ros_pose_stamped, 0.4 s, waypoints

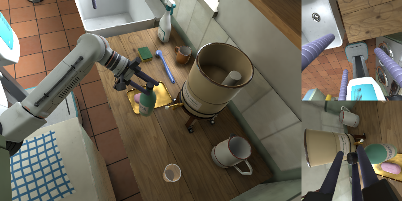R 643 -578 276, 68 -51 -53, -73 -54 -42, 43. L 558 -9 293, 0 0 -100, 0 -100 0, 116. Camera 446 -912 849, 26 42 -87, 92 -38 9
right_pose: {position: {x: 0.6429, y: -0.5784, z: 0.2763}, orientation: {x: 0.733, y: -0.477, z: 0.483, w: 0.031}}
right_gripper: {position: 0.0425}
left_pose: {position: {x: 0.5575, y: -0.0095, z: 0.2933}, orientation: {x: -1.000, y: 0.000, z: 0.001, w: 0.001}}
left_gripper: {position: 0.1160}

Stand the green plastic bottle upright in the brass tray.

right_pose: {position: {x: 0.7378, y: -0.5063, z: 0.2640}, orientation: {x: 0.743, y: -0.460, z: 0.486, w: 0.018}}
right_gripper: {position: 0.0327}
left_pose: {position: {x: 0.5571, y: -0.0093, z: 0.2934}, orientation: {x: -1.000, y: 0.000, z: 0.001, w: 0.001}}
